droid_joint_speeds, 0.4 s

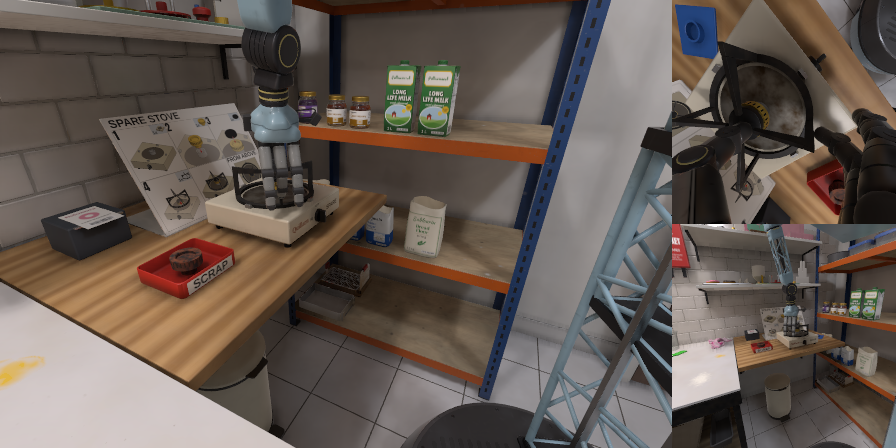R joints 13 70 -20 105 -81 -10 -51, 594 -344 138, 8 -19 -98, -40 89 -21, 85, tips 0 -56 176, 30 97 175, 0 52 178, -30 97 175. Torso joints 821. Base. Camera 379 395 379, 9 -90 -43, -99 -10 1

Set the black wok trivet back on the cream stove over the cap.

[-0.11, -0.13, -0.14, 0.11, -0.30, -0.10, 0.32, 0.29, 0.000, -0.017, -0.002, 0.000, 0.044, -0.029, 0.000, 0.013, 0.001, 0.000, 0.044, -0.033, 0.000, 0.000, 0.000, 0.000]
